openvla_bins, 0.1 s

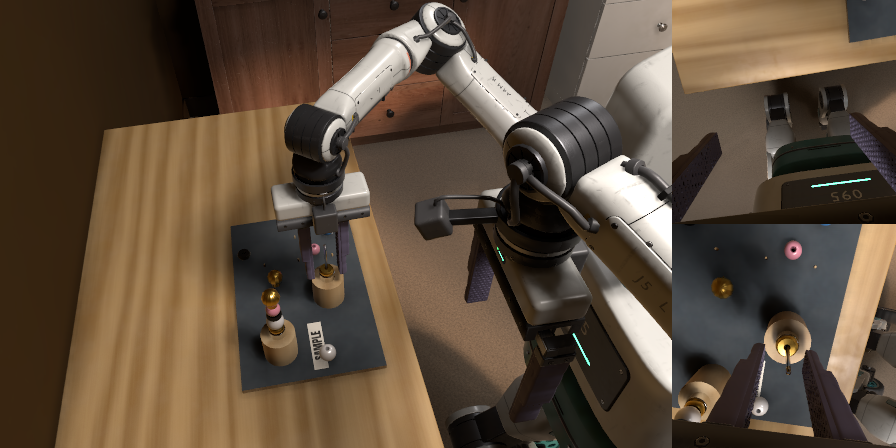R -16 65 909, 4 68 73, 98 -17 11, 38. L 166 125 598, 4 68 73, -16 -72 68, 128. Base. Camera 807, -4 -68 -73

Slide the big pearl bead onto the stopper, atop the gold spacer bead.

128 139 119 127 118 118 88 128 128 128 128 128 128 255 128 128 128
